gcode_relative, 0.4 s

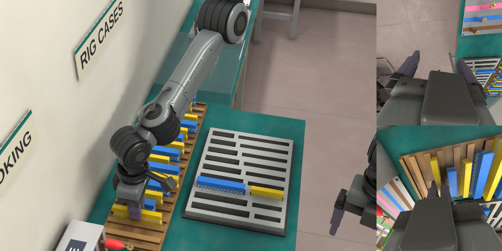R 469 -273 42, 0 0 -100, -96 -27 0, 11. L 449 209 228, 0 0 -100, 0 -100 0, 94. Base. Camera 1081 187 953, -67 -36 -65, -48 88 1

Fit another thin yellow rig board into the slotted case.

T1 G91 G1 X-4.9 Y2.5 Z37.7 A0.0 B0.0 C0.0 S0.1
